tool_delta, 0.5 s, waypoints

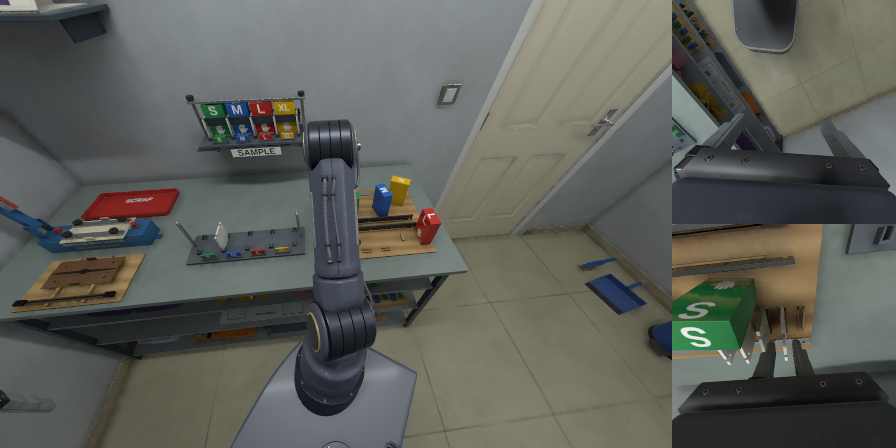R -35 613 709, -3 94 34, -99 0 -11, 24. L -470 435 -39, 0 100 0, -45 0 -89, 110. Base. Head -63 49. Camera 737, 0 75 66, 100 0 0

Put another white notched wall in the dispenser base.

R512501530500500500501 L500500500500500500500 B500500500 E501500
